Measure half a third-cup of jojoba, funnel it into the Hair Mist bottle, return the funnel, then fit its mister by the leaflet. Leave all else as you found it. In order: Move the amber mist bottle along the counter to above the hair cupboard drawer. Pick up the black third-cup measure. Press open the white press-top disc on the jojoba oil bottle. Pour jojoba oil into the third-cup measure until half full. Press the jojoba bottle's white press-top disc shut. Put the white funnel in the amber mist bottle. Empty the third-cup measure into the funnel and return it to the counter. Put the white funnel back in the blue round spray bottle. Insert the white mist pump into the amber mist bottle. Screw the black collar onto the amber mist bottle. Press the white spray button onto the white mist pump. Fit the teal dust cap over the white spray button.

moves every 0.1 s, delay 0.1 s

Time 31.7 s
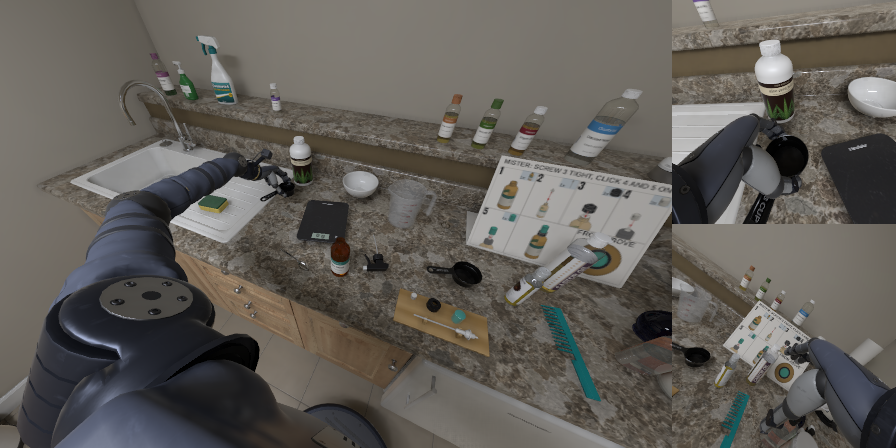C545 R635578277503591542526459587096t515488623i521606624m504606625r487607622l472604602e619552156 L450629425550587498496500400057t515489624i523416625m506418625r490460558l479460553e405572326 E534545

L500497500r499499499l500500499
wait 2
Lr500499499
Rr500499500
Ri501500500m501500500r500480501l501492504
Ri502500500m502500500r501448487l503463506
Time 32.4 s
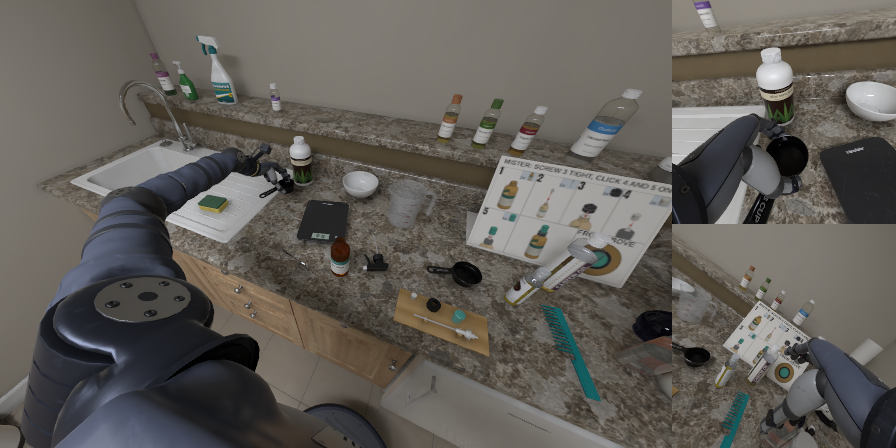C545 R635578277503591542526459587096t515488623i521606624m504606625r487605622l472604602e619552156 L450625425550587498496500400057t515489624i523416625m506418625r490458556l478459551e405571326 E534545

Ri502500500r502438457l507439486
Rr502461448l506448460
Rr502488463l504476457
Rr501499488l500497472
Rr500500498l500500492
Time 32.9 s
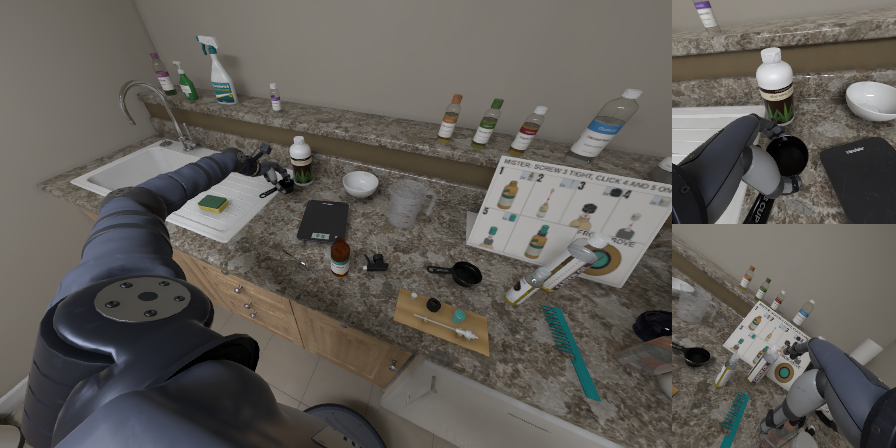C545 R635578277503591542526459587096t515488623i523606624m506606625r490540569l479538567e619552156 L450625425550587498496500400057t515489624i523416625m506418625r490458556l478459551e405571326 E534545

Rr500500498l501500498 E498500
Rr500501497l501500498 E481500
Rr500500498l500501497 E452500
Rr500500499l500500499 E419500
E396500
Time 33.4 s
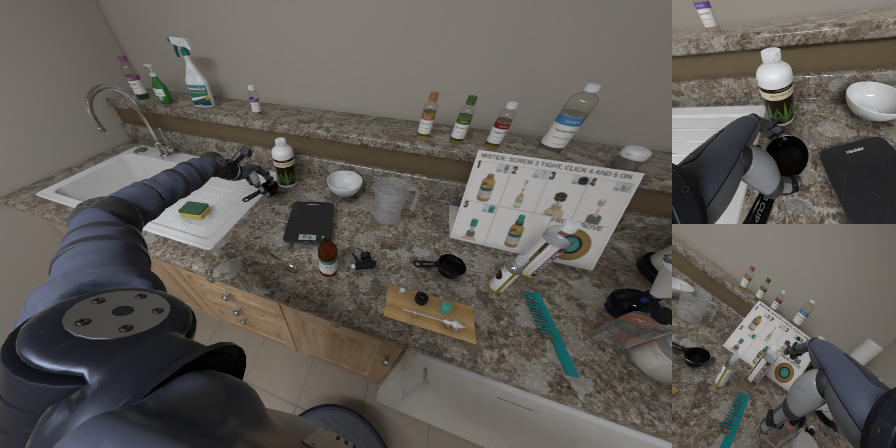C545 R629578293498591542516459590096t515488623i523606624m506606625r490540567l479539560e626552171 L427625418550587504508500400057t515489624i523416625m506418625r490458556l478459551e394571314 E527545

E391500
Rl500500499 E404500
E435500
hold
hold
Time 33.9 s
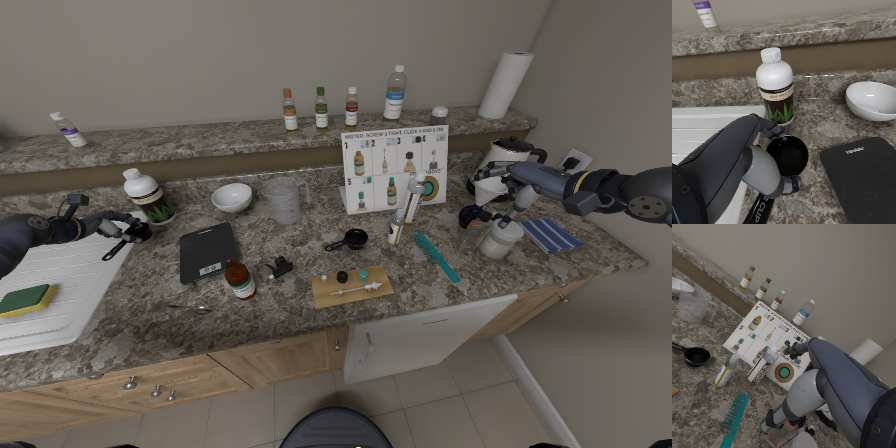C545 R581578347479591536471459586096t515488623i523606624m506606625r490540567l479539559e638552238 L345625361542587527554500416057t515489624i523416625m506418625r490458556l478459551e365571253 E499545

hold
Lt500482498i500509500r500499500
hold
hold
R491505505497503505500t500502501i500497501m500498500
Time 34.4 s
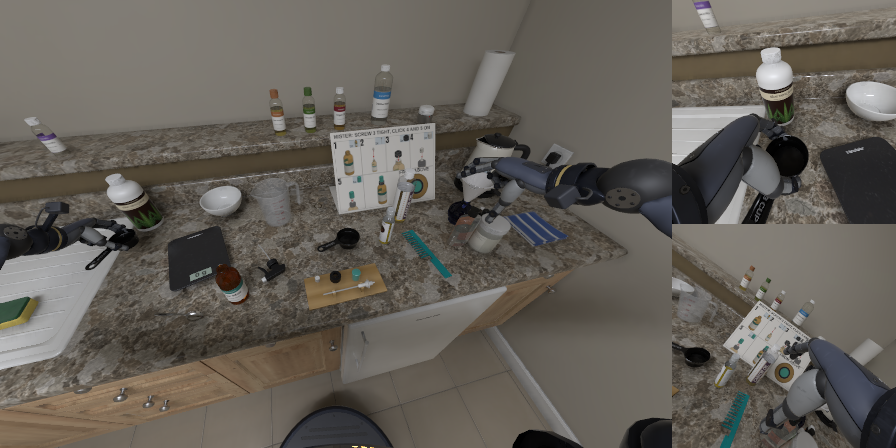C545 R578578349478591535469459586096t515488623i523606624m506606625r490540567l479539559e637552242 L341625356541587528556500417057t515489624i524417625m506418625r490457556l478459551e364571249 E497545

R483511510493506510500t500510501i500487501m500490500
R479514513491508511500t500511501i500486501m500488500
R478514513491508512500t500513501i501489500m500488500
R478514512491508513500t500505500i501497500m500490500
R479514511491508512500t500505500i500496500m500495500
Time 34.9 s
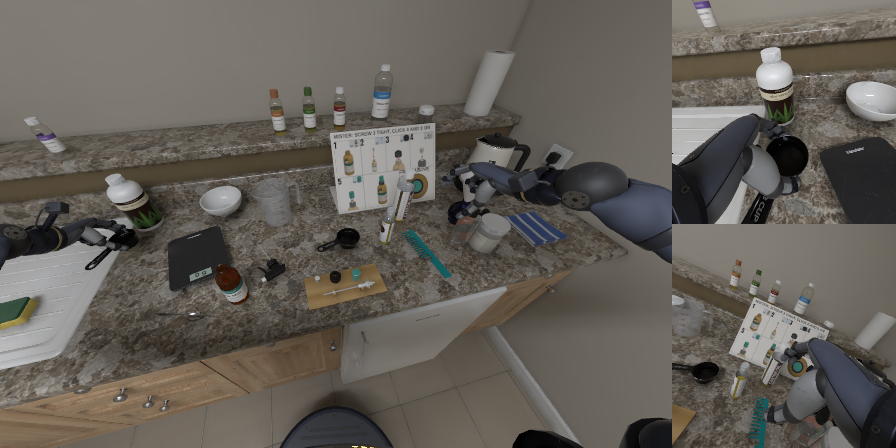C545 R568584354464589526487467594075t515501625i524590626m506592625r490540567l479539559e636558252 L341625356541587528556500417057t515489624i524417625m506418625r490457556l478459551e364571249 E497545

R479514512491508512500t500504500m500497500
R478514512491509512500t500514500i499494500m500494499r500500498l500501499
R478515513491509512500t500502500i500499500m501499500r500500499l500501500
R478515513491508512500i500501500
R478514512491508513500r500500501l500500501
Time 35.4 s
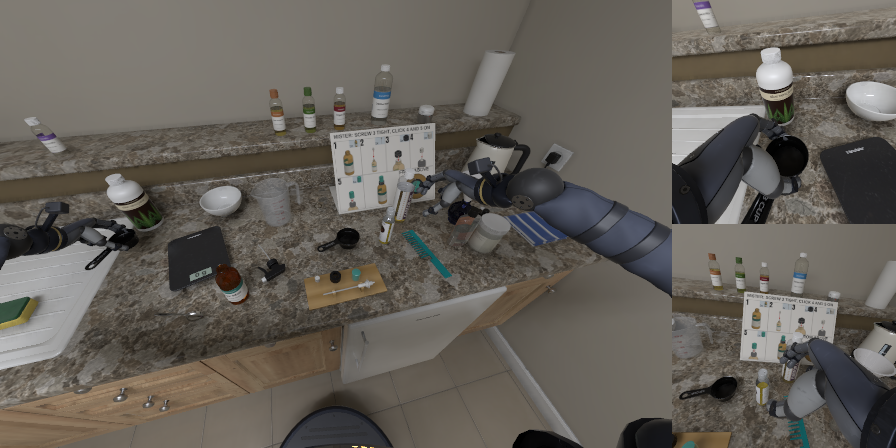C545 R555592361447583518508484598061t515510625i523586626m506586625r490540565l479539559e631567265 L341625356541587528557500417057t515489624i524417625m506418625r490457556l478459551e364571249 E497545

R478514511491508513500
R478514511491508512500
R478515511491508512500
R481513511492508511500
R484510509494506509500 Lt502482498m499509499
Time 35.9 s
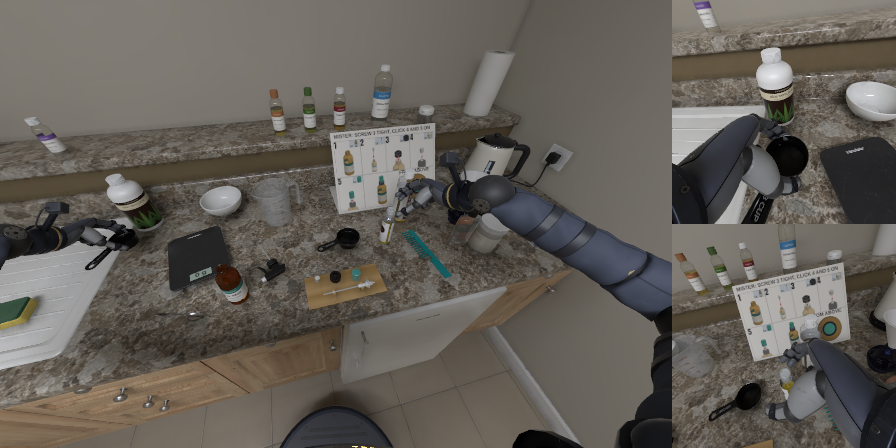C545 R542600367430571513525506597066t515506625i523587626m507587625r490540566l478539560e624576275 L341625356541587528557500417057t515489624i524417625m506418625r490457556l478459551e364571249 E497545

R490506505496504505500
R497503501
hold
hold
R500500500
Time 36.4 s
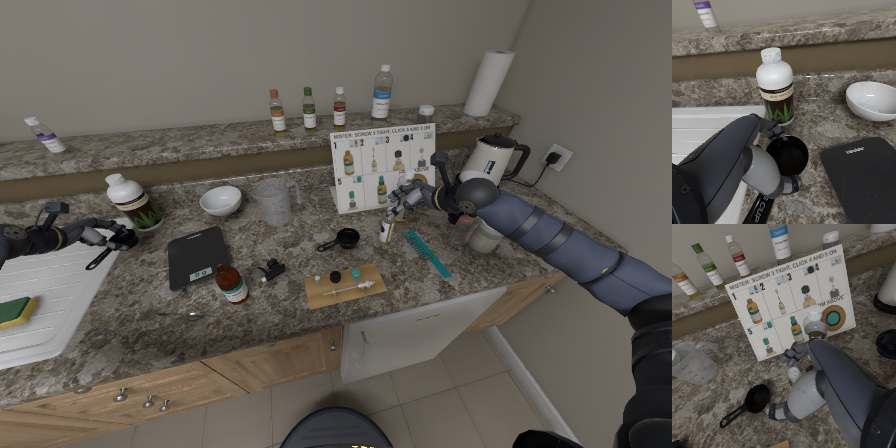C545 R538602369427567514529512595066t515506625i523587626m507587625r490540566l478539560e620580279 L341625356541587528556500417057t515489624i524417625m506418625r490457556l478459551e364571249 E497545

hold
R501501500500500501500
R505505501e503497497
R508510502
R507510502
R503510501
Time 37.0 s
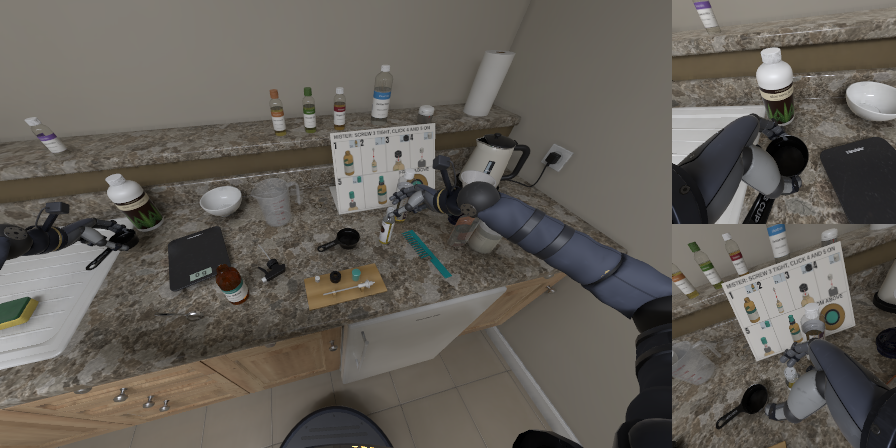C545 R540604370426566514529512595066t515506625i523587626m507587625r490540566l478539560e621579278 L341625356541587528556500417057t516489624i524417625m506418625r490457556l478459551e365571249 E497545

R501508500
R500508499
R500508500
R500508500m499500500
R500510499
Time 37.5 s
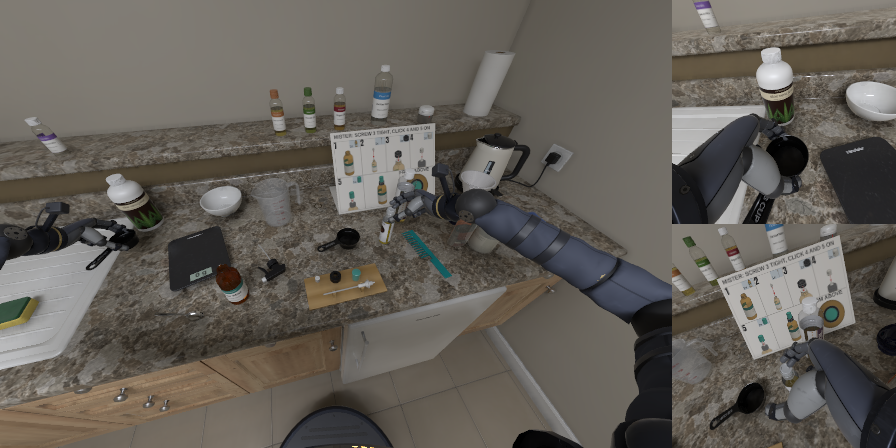C545 R541609370426566514529512595066t515506625i523587626m507587625r490540566l478539560e621581277 L341625357541587528556500417057t516489624i524417625m506418625r490457556l478459551e365571250 E497545

R500511499
R499511499
R499508500m497501502
R499498500
R499487501m496501502
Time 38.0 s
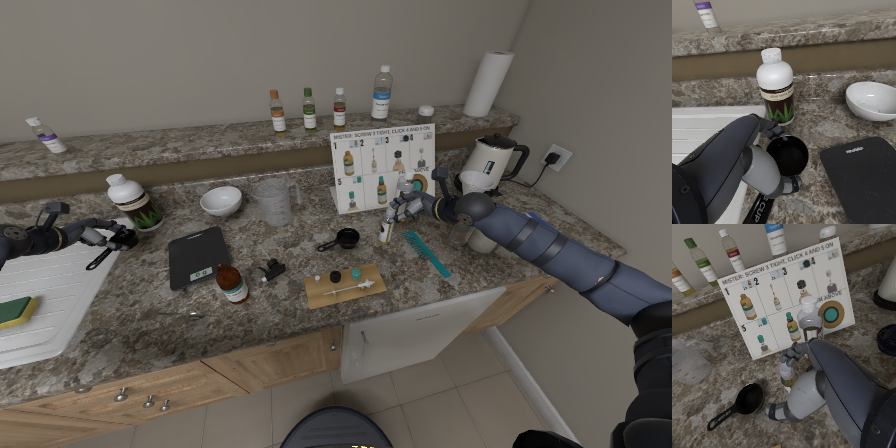C545 R541610370426566515529510595066t515506625i523587626m508587625r490540566l478539560e621582277 L341625357541587528556500417057t516489624i524417625m506418625r490457556l478459551e365571250 E497545

R502482506500501501500m496501501
R506485510504503502500m500500499
R509504512507506504500
R510521512509508505500
R506527507508507504500m501500500
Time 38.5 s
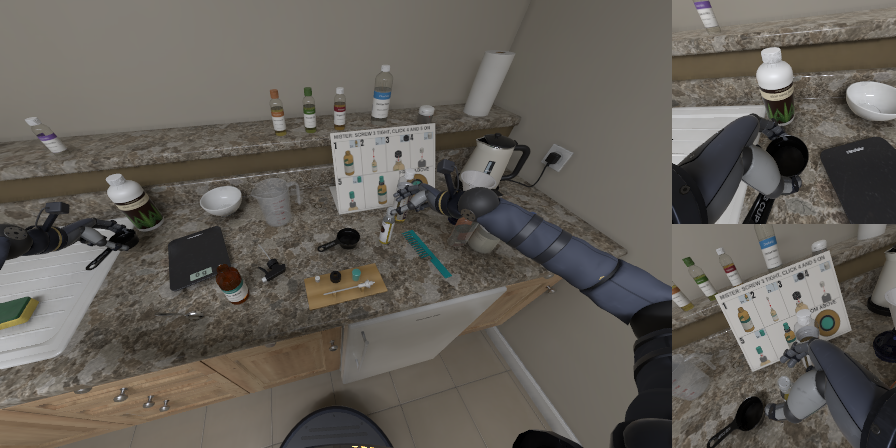C545 R543605374425563522533507594066t515506625i523587626m505588625r490540566l478539560e621582277 L342625357541587528556500417057t516489624i524417625m506418625r490457556l478459551e365571250 E497545

R502522502506505503500
R500513500503503501500
R500505500501502500500
hold
hold
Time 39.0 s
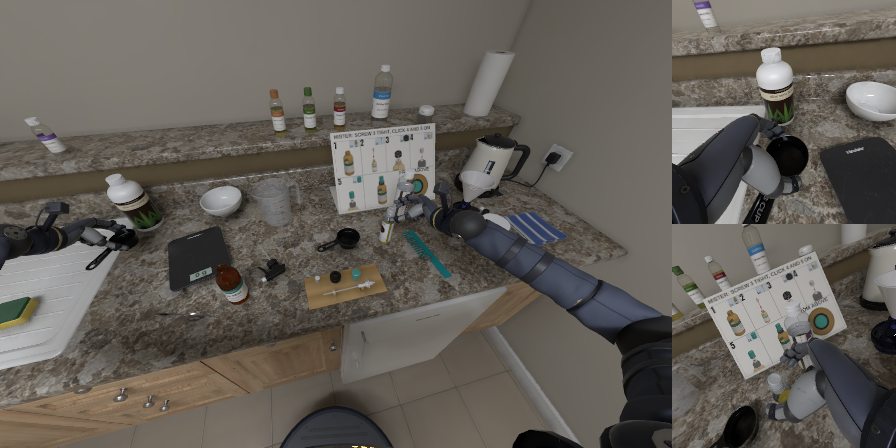C545 R545615376425557534541500591066t515506625i523587626m506588625r490540566l478539560e619590273 L341625356541587528556500417057t516489624i524417625m506418625r490457556l478459551e365571250 E497545

R500500500
hold
R499502500 L502500500500501500500t500484498i499508499m501508498
R496511501e497503502 L513497499500502500500t500487499i499506500m501507499
R493521503 L525494499500504500500t500489499i499505500m500506499
R491526505 L537492499499506500500t500490499m500505499
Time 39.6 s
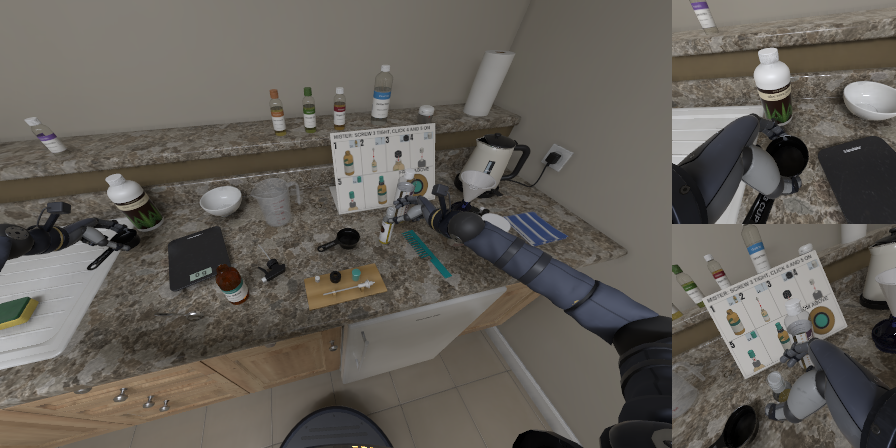C545 R544617377425557534541500591066t515506625i523587626m506588625r490540566l478539560e619590273 L344625356542587528555500417057t515489624i524417625m507418625r490457556l478459551e364570249 E497545

R490527505t500504500i500497500m500496500 L545490500499508500500t500492500i499504500
R491524504t500512500i500489500m500488500 L549489500500509500500m500504500
R493521503i500489500m500488500 L550488499500509500500t500492500
R494517503t500510500i500490500m500490500 L551488499500509499500t500492500i500503500r500500501
R495515502t500502500i500499500m500498500r500500499l501500499 L551489499500509499500t500493500m500504499l501500501
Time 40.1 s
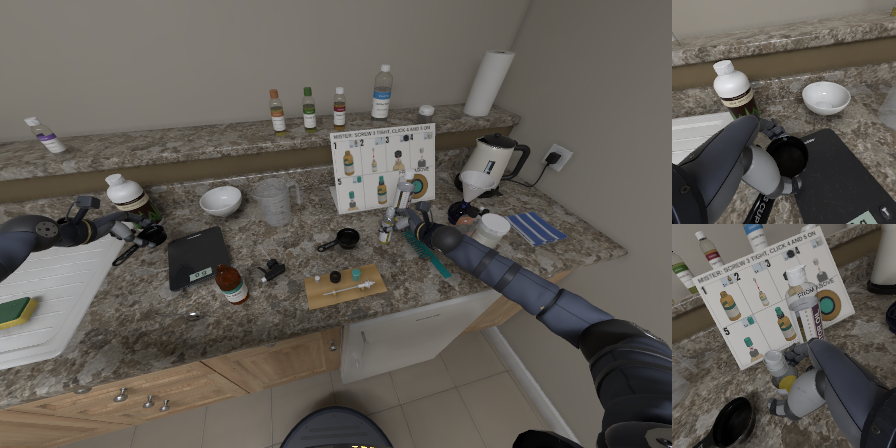C545 R539630379425557534541500591047t515516625i523578626m506578625r490540566l478539560e612599275 L368619356545587521543500410058t515490624i523416626m506417626r490457556l478459551e363567244 E497545

R497510501i500497500m500497500r499500500l501500500 L551489500500508500500r500501501
Rt500503500i500494500m500495500r499500500 L551488500500508500500
Rt500505500r500500501 L551488500500509499500r500501501
Rt500505500i500494500m500495500 L551489500500509499500l500501501e503502512
Rt500505500i500494500m500495500 L551489499500509500500e504502515
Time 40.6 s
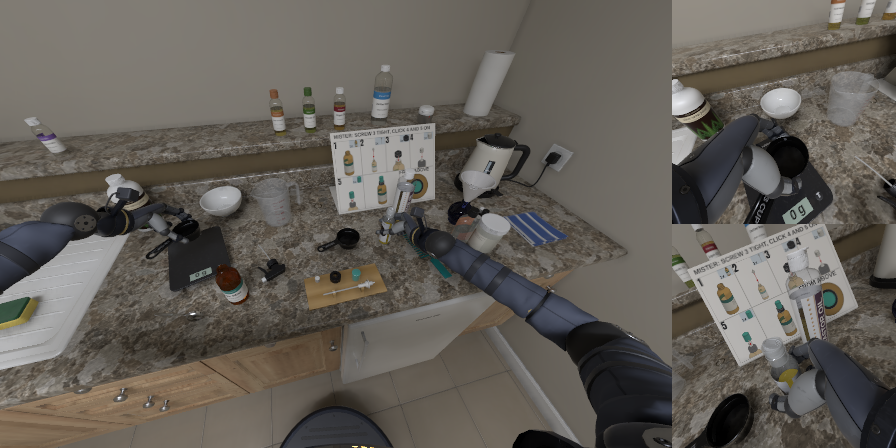C545 R537635380425557534541500591034t515521625i523570626m506570625r490540566l479539560e609602275 L397613355548587513527500404059t515491625i524416626m506417625r490458558l479459552e363567247 E497545

Rt500505500i500494500m500495500 L551489499500509500500e505505516
Rt500505500i500494500m500495500r500500499 L551489500500509499500e507507519
Rt500506500i500494500m500495500 L551489500500509499500e509507522
Rt499505500i500494500m500494500 L551488500500509500500
Rt499500500i500493500m500500499 L551489499500508500500
